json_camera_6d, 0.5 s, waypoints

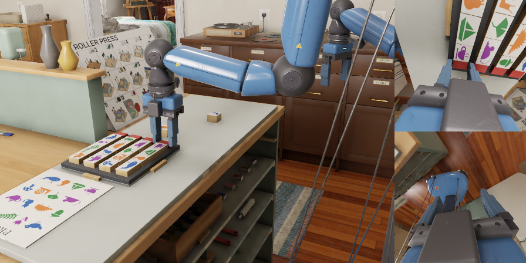R 464 -175 1348, 3 93 37, 81 -24 54, 94. L -85 20 1052, 3 93 37, -88 -16 46, 39. Base. Camera 456, -3 -93 -37
{"right": {"position": [0.464, -0.175, 1.348], "rotation": [-0.590, -0.283, 0.756, 0.807, -0.241, 0.540], "gripper": 0.094}, "left": {"position": [-0.085, 0.020, 1.052], "rotation": [-0.481, 0.341, -0.808, -0.876, -0.157, 0.455], "gripper": 0.039}, "base": [0.000, 0.000, 0.000]}

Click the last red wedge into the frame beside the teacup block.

{"right": {"position": [0.464, -0.175, 1.348], "rotation": [-0.591, -0.283, 0.756, 0.806, -0.241, 0.540], "gripper": 0.094}, "left": {"position": [-0.044, -0.031, 1.031], "rotation": [-0.480, 0.337, -0.810, -0.877, -0.150, 0.457], "gripper": 0.079}, "base": [0.000, 0.000, 0.000]}
